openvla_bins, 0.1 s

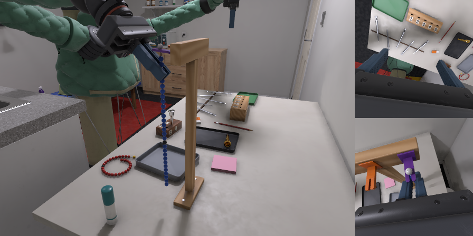R -31 -89 419, 65 76 1, -41 37 -83, 8. L 254 -435 1015, 1 92 40, -23 39 -89, 110. Camera 422, -1 -92 -40

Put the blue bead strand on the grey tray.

128 128 128 128 128 128 1 128 128 128 128 128 128 255
